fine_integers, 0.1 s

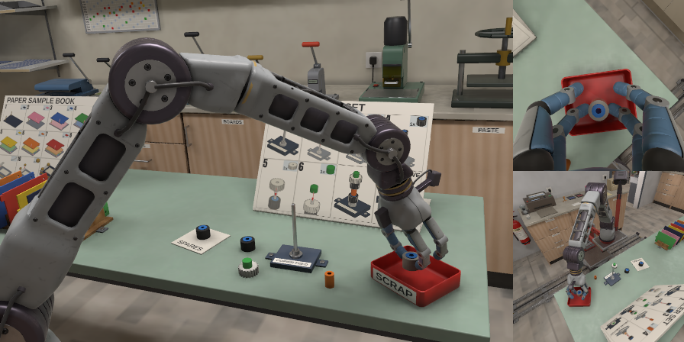R 752 -556 64, 28 -25 -93, -66 -75 0, 43, tips 19 -29 146, 18 30 146, -18 21 147, -18 -21 147. Camera -91 -617 552, 85 38 -35, 38 -92 -8
75214,-55612,6435,27660,-10503,5305,4267,1889,-2901,14621,1842,2966,14633,-1842,2109,14675,-1842,-2144,14694

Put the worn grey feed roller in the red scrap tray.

75353,-55767,4019,27595,-10618,5302,4255,1888,-2857,14619,1842,2925,14627,-1842,401,14007,-1842,-511,14104
